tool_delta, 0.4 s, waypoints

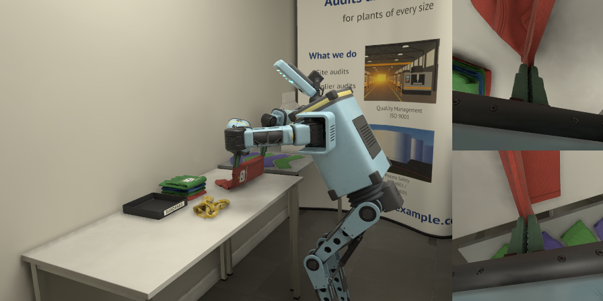R 198 485 2307, -19 98 10, -85 -21 48, 4. L 30 481 2015, -18 98 10, 85 21 -49, 3. Base. Camera 616, -1 19 98, 100 4 0

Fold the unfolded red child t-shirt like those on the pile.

R500454528504500500501 L499546528496500500501 B500500500
